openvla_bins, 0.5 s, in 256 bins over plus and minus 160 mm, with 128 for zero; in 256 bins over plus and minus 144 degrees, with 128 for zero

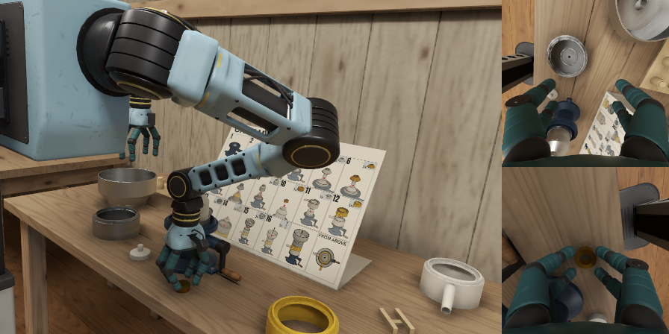R -152 249 850, -9 97 22, -80 6 -59, 27, tips 19 -22 131, 19 22 131, -19 22 131, -19 -22 131. L -328 -41 1116, -9 97 22, 40 -17 90, 84, tips 19 50 131, 19 -50 132, -19 -50 132, -19 51 132. Base. Camera 473, 9 -97 -22

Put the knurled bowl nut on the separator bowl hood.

128 132 129 128 128 128 64 128 128 128 128 128 128 128 128 128 128 128 128 128 128 128 128 128 128 191 128 128 128 128 128 128 128 128 128 128 128 128 128 128 128
